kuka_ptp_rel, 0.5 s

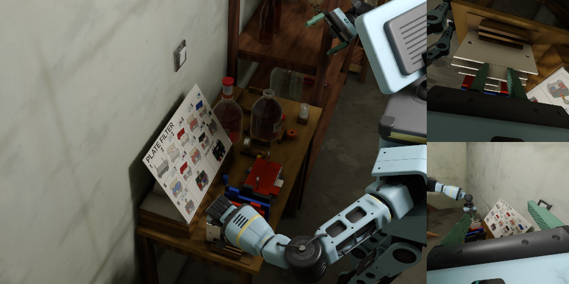R joints 58 59 -13 130 -79 47 -26, 393 -169 578, 47 88 -7, 81 -40 43, 110. L joints 69 61 -74 85 98 -69 -68, 468 353 125, 3 -39 -92, 100 7 0, 35. Torso joints 511. Base. Camera 67 1290 1544, 31 -64 -71, -90 -44 0

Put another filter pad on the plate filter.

R: PTP_REL {A1 0.25, A2 0.08, A3 0.13, A4 0.09, A5 0.07, A6 0.04, A7 0.15}
L: PTP_REL {A1 3.56, A2 1.84, A3 0.52, A4 3.05, A5 1.04, A6 -3.30, A7 2.40}
L: GRIP(30.2)
SET_torso({t1 -0.8})
